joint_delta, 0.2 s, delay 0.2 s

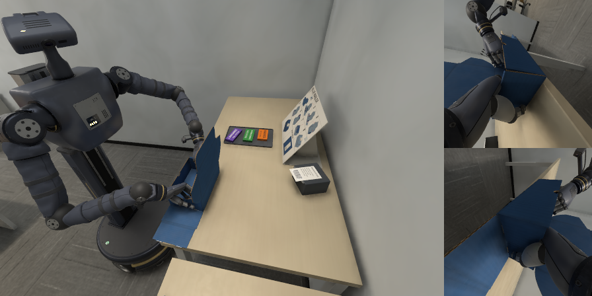R joints 12 19 -26 104 36 -52 -90, 557 -87 28, 80 -4 -60, -7 98 -17, 0, tips 16 39 125, 25 52 124, 4 51 124, -12 51 120, -27 53 108. L joints 40 52 -68 103 69 -25 -59, 529 140 22, 57 -8 -82, -2 99 -11, 10, tips 17 -35 123, 21 -58 123, 4 -62 126, -13 -63 121, -27 -66 110. Torso joints 663. Base. Camera 879 -511 721, -29 73 -62, 94 33 -6

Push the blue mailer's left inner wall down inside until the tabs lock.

R501498496493500502496500t498512495i497492496m500499499r500500500l501500500 L519495492492528472484501t498502500i499494502m500505499r500504500l500505500 B500500500
